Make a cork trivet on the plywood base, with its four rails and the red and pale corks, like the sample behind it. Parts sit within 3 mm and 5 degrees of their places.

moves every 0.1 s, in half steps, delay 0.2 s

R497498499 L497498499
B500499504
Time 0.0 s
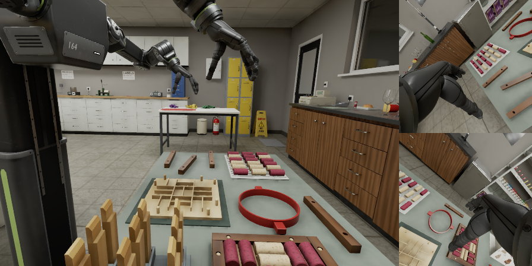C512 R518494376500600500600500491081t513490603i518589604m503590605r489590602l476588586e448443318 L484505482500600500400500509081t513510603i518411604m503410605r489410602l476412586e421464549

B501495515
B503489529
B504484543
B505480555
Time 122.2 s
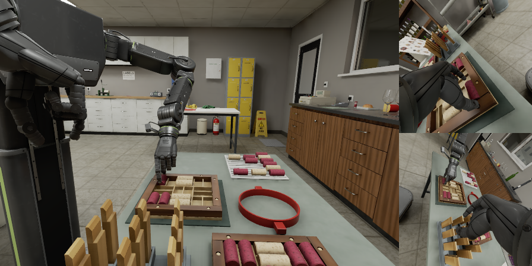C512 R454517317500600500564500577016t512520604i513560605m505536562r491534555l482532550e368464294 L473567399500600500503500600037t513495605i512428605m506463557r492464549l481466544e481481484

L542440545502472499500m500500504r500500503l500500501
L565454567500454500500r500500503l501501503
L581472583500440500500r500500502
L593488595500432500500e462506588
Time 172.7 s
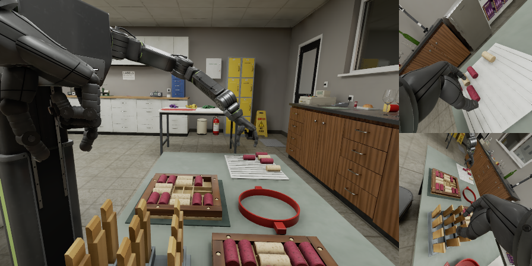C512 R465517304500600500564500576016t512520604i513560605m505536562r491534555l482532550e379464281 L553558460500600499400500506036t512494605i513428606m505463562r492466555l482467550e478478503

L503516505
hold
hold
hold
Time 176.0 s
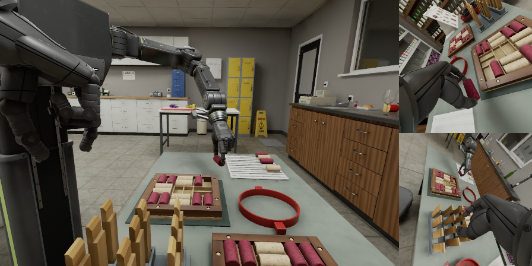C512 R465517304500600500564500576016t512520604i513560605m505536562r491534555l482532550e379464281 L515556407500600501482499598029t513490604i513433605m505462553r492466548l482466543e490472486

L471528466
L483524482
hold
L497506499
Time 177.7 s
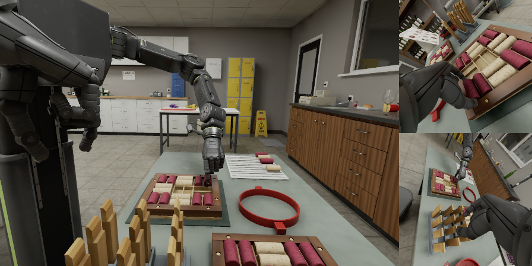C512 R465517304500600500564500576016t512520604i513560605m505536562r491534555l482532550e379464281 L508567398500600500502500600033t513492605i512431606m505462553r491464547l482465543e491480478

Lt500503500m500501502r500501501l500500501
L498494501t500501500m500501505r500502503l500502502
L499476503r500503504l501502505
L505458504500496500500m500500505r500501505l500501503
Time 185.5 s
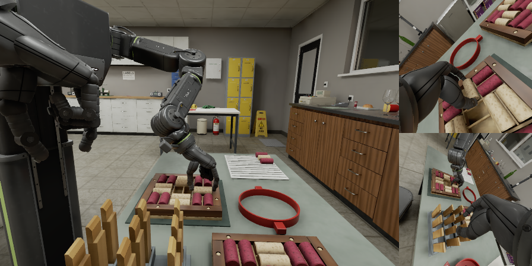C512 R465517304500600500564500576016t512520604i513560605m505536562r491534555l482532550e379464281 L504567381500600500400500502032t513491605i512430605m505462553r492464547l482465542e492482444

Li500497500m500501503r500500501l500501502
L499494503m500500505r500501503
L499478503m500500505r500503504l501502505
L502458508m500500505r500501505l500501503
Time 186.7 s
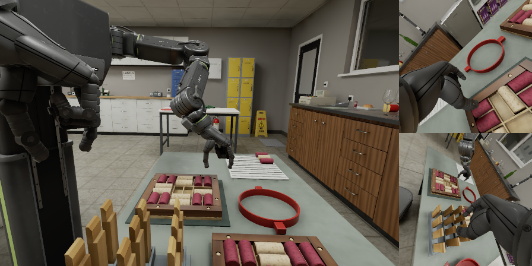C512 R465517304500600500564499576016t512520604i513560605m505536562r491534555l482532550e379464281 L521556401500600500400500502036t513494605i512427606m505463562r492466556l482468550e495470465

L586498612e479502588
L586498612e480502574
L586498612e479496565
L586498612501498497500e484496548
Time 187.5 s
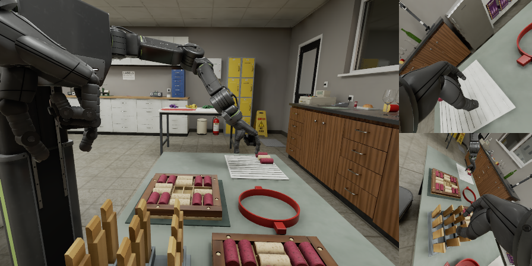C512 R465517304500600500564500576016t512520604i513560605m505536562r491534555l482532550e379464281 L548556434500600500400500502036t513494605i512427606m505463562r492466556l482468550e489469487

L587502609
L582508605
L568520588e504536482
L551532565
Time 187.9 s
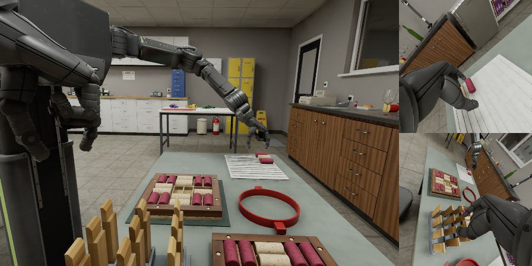C512 R465517304500600500564500576016t512520604i513560605m505536562r491534555l482532550e379464281 L564557454500600500400500501036t513494605i512427606m505463562r492466556l482468550e488471489

L529534539
L513526518
L503516505
hold
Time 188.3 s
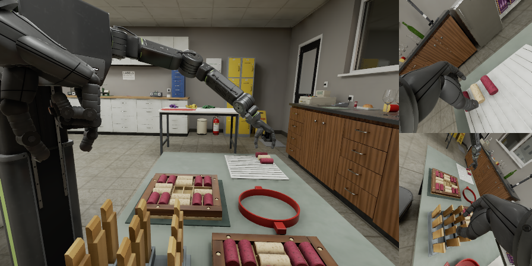C512 R465517304500600500564500576016t512520604i513560605m505536562r491534555l482532550e378464281 L571561462500600500400500501036t513494605i512427606m505463562r492466556l482468550e489477486

hold
hold
hold
hold
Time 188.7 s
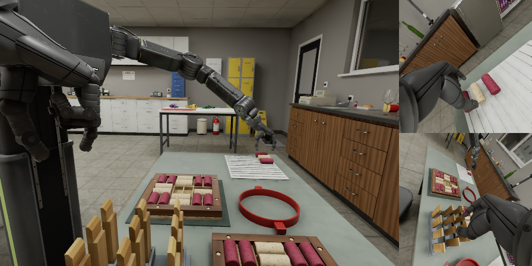C512 R465517304500600500564500576016t512520604i513560605m505536562r491534555l482532550e378464281 L572563463500600500400500501036t513494605i512427606m505463562r492466556l482468550e489478485

hold
L496498500
L495498498
hold
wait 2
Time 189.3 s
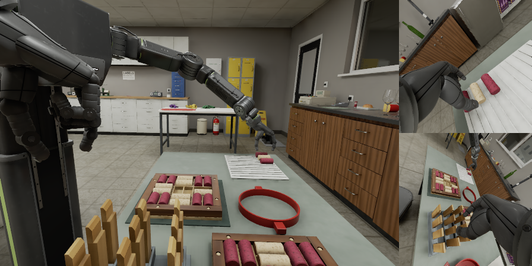C512 R465517304500600500564500576016t512520604i513560605m505536562r491534555l482532550e379464281 L571563462500600500400500501036t513494605i512427606m505463562r492466556l482468550e489477485

L496514500
L496528500498500501500
L496540500
L498538501t500498500i500502500
L498530501t500496500i500504500
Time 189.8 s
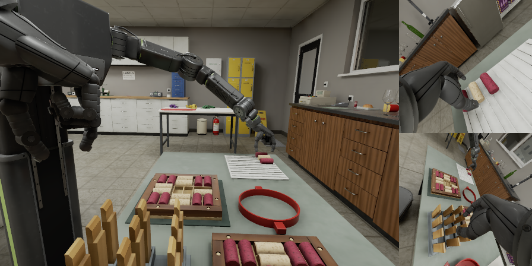C512 R465517304500600500564500576016t512520604i513560605m505536562r491534555l482532550e379464281 L571566462500600500400500501036t513494605i512427606m505463562r492466556l482468550e489480483

Lt500496500
L497506499t500496500i500504500
L496498500t500496500i501504500
L496480500t500499500i501501500
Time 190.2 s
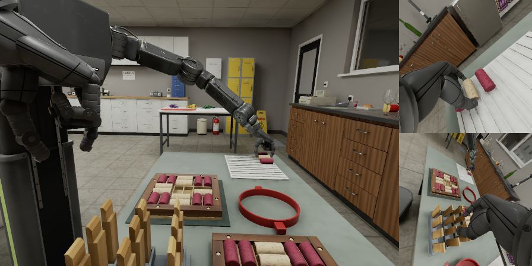C512 R465517304500600500564500576016t512520604i513560605m505536562r491534555l482532550e378464281 L571570462500600500400500501032t513491605i512430606m505463562r492466556l482468550e489483481

L494458497t500494500i501506500m500500499r500500499
L481432483t501488499i501512499m500500497r500500497l500500498e500440537
L464418461t501485498i501515498l501500498e496432546
L440430438m500500497l501500498
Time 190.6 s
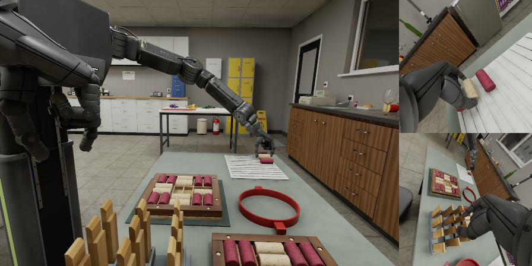C512 R465517304500600500564500576016t512520604i513560605m505536562r491534555l482532550e378464281 L571567462500600500400500501030t513490605i513432606m505463562r492466555l482468550e489479484

L424452419t501484497i501516497m500500497r500500498l501500498
L413474407r500500498l500500498
L409486400m500500497r500500498l500500498e501490502
L408494398
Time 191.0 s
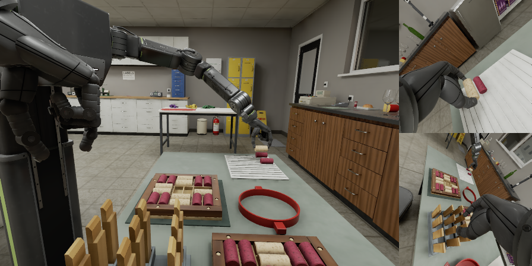C512 R465517304500600500564500576016t512520604i513560605m505536562r491534555l482532550e379464281 L560556450500600500400500501028t513489604i513433605m505463557r492466552l483468546e487471491

L405498397m500500498r499500498l500499498
L405498397m500500498r499500498
L405498397e517508461
L406498399m500499498r500499498l500499499
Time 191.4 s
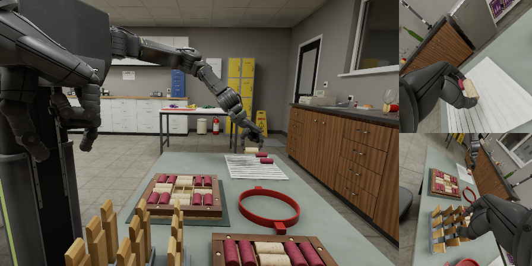C512 R465517304500600500564500576016t512520604i513560605m505536562r491534555l482532550e379464281 L547556435500600500400500501028t513489604i512433605m505463555r492466550l482467545e488472489

L409500400501502502500
L409500400
L409500400e519518432
L406498399e517522421
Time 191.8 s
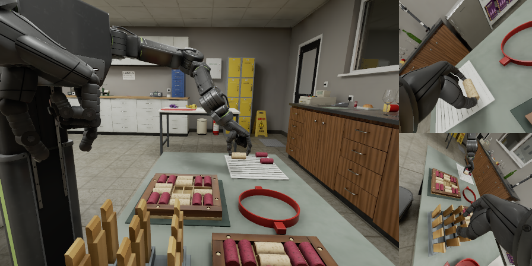C512 R465517304500600500564500576016t512520604i513560605m505536562r491534555l482532550e379464281 L532556418500600500400500501029t513489604i512433605m505462553r492466548l482466543e491474481

L406500399e516520418
L407502401e515512404
L410508406e513500389
L425518421e509492394
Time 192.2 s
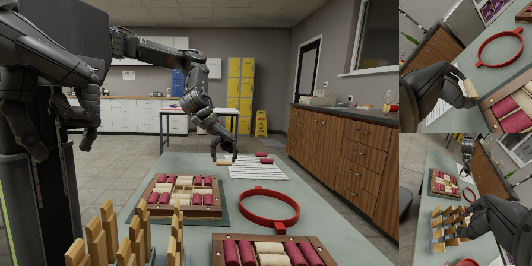C512 R465517304500600500564500576016t512520604i513560605m505536562r491534555l482532550e379464281 L517556402500600500400500502029t513489604i512433605m505462553r492465548l482466543e494477468

L443526440e502502414
L467526466e497510446
L483522487e497512474
L495514498
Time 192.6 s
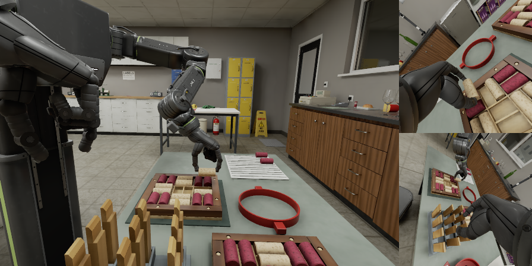C512 R465517304500600500564500576016t512520604i513560605m505536562r491534555l482532550e379464281 L505559389500600500400500502029t513489604i512433605m505462553r492465548l482466543e495477453

hold
hold
hold
hold
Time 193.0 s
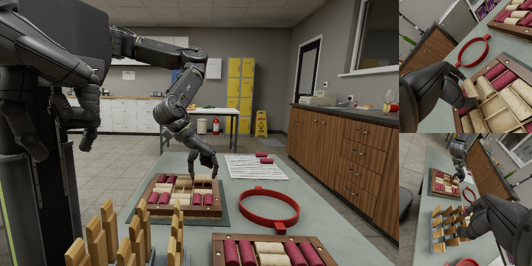C512 R465517304500600500564500577016t512520604i513560605m505536562r491534555l482532550e379464281 L504561388500600500400500502029t513489604i512433605m505462553r492465548l482466543e494478452

hold
hold
L500498504
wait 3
L499514503
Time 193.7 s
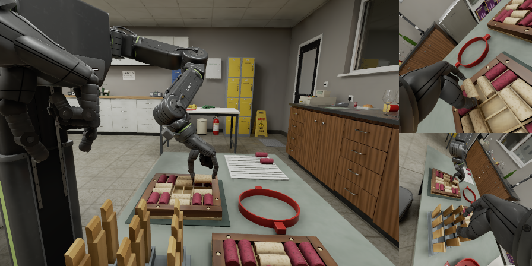C512 R465517304500600500564500576016t512520604i513560605m505536562r491534555l482532550e379464281 L504561388500600500400500502029t513489604i512433605m505462553r492465548l482466543e494478452

L498528501499502498500t501485498i501514498r500499499l500499499
L498534501t501486498i501513498
L498528501t501489499i501510499r500499500
L498516501t500496500i500504500r500500501l500500501
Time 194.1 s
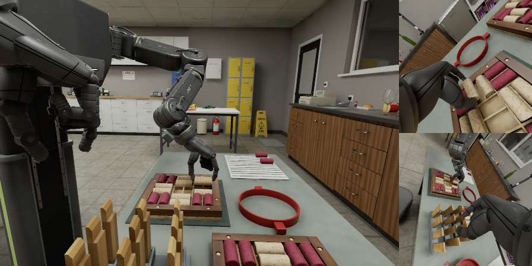C512 R465517304500600500564500576016t512520604i513560605m505536562r491534555l482532550e379464281 L504565388500600500400500503029t513489604i512433605m505462553r492465547l482465542e494481451

Lt500501500i501500500r500501501l500501501
L499502503t500501500i500499500r500501500
Lt500502500i500498500
Lt500502500i500498500
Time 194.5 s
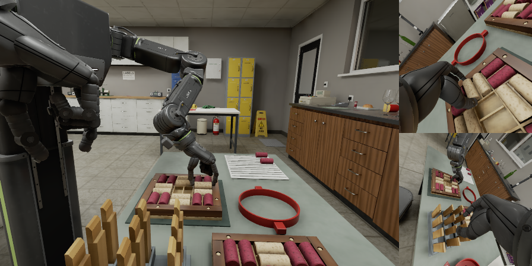C512 R465517304500600500564500576016t512520604i513560605m505536562r491534555l482532550e379464281 L504567388500600500400500503032t513491604i512431605m505462553r492465548l481466543e493482451

Lt500503500i500497500
Lm500501503r500500502l500500501
Lm500501506r500501503
Lm500502506l501501504
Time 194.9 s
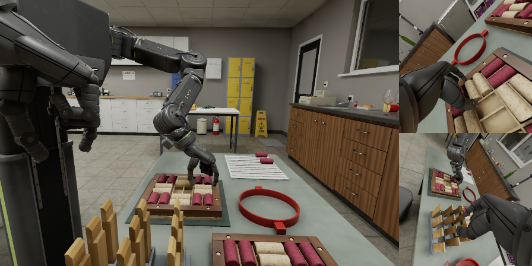C512 R465517304500600500564500576016t512520604i513560605m505536562r491534555l482532550e379464281 L504567388500600500400500503036t513494604i512428605m505462553r492466548l481466543e493482451

L499496503m500500505r500500505l501501503
L499478503m500500504r500500504
L504458507l500500501e508470509
L525442527m500500502r500500502l500500501e512454533
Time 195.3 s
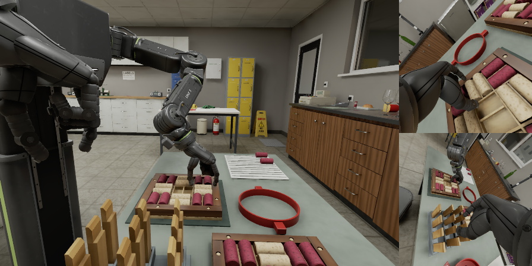C512 R465517304500600500564500576016t512520604i513560605m505536562r491534555l482532550e379464281 L504566388500600500400500503036t513494604i512428605m505464560r492466553l482467547e493482451

L547438551l500500501e511446560
L572452574l500500501e507450581
L587472589l500500501e501460582
L595488595l500500501
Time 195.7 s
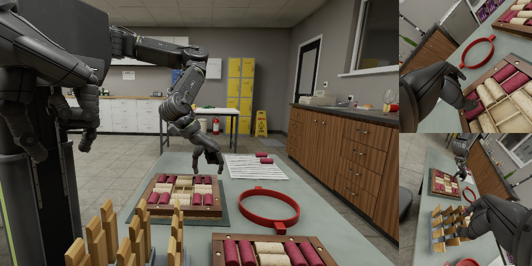C512 R465517304500600500564499576016t512520604i513560605m505536562r491534555l482532550e379464281 L513557396500600500400500503036t513494604i512428605m505464562r492466555l482467548e495474459

L599494598l500500501
L597498599
L598498601l501500501e487484562
L598498601e483496560
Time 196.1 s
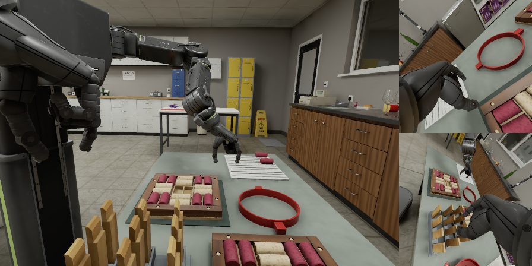C512 R465517304500600500564499576016t512520604i513560605m505536562r491534555l482532550e378464281 L527556409500600500400500503036t513494604i512428605m505464562r492466555l482467549e494470473

L597498599e481504556
L597500599e483506547
L597500599e489500529
L597498599
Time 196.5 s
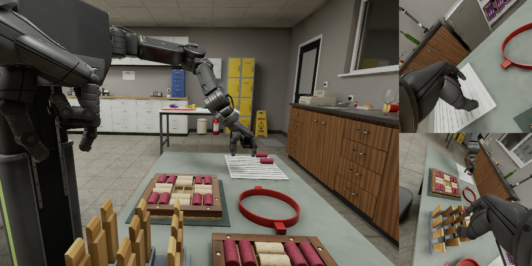C512 R465517304500600500564500576016t512520604i513560605m505536562r491534555l482532550e379464281 L545556427500600500400500503036t513494604i512428605m505464562r492466555l483467550e491470482

L597498599
L599502598
L594508594e502528487
L578520578e503540477
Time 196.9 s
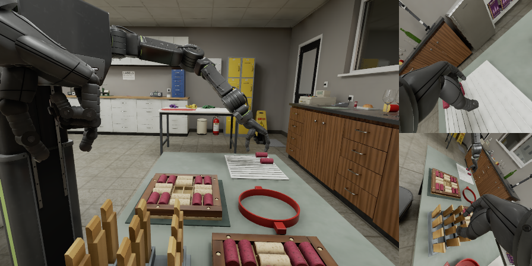C512 R465517304500600500564500576016t512520604i513560605m505536562r491534555l482532550e379464281 L560556441499600500400499503036t513494604i512428605m505464562r492466555l483467550e490470485

L556532558
L531534535
L514526517
L503516505
